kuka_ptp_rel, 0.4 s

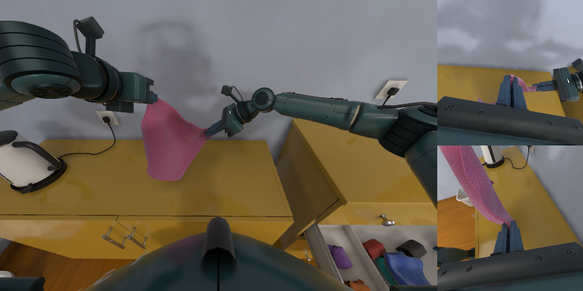R joints 88 31 -93 89 122 -41 -44, 519 34 482, 8 80 -60, 100 -9 1, 3. L joints 96 59 -70 134 60 -81 65, 468 172 634, 81 -16 -57, -19 -98 1, 3. Torso joints 428. Base. Head 0 43. Camera 112 0 798, 73 0 -68, 0 -100 0

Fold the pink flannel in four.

R: PTP_REL {A1 10.38, A2 -0.41, A3 -3.05, A4 0.63, A5 -2.95, A6 -13.37, A7 6.89}
R: GRIP(0.3)
L: PTP_REL {A1 -4.33, A2 5.11, A3 0.34, A4 2.15, A5 -0.59, A6 10.81, A7 -6.68}
L: GRIP(1.4)
